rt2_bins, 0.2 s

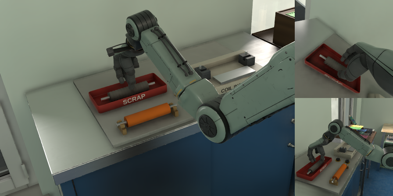R 749 213 74, 1 0 -100, 99 13 1, 37, tips 19 28 149, 31 84 150, 8 84 150, -13 51 68. Camera -280 421 644, 82 -22 -52, -31 -95 -9

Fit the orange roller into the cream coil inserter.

0 101 126 141 128 128 128 169 128 128 128 128 128 128 128 128 128 128 128 131
